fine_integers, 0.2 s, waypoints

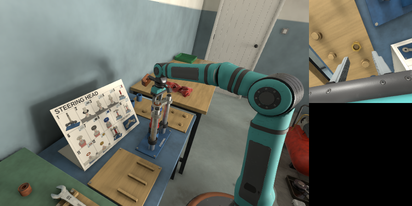R 742 -38 112, 3 2 -100, -23 97 1, 56. Camera 124 575 642, 61 -59 -52, -64 -76 11
74174,-3757,11250,-3590,30868,243,5552

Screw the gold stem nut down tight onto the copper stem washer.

74521,-5336,7250,-6735,30659,-64,5552
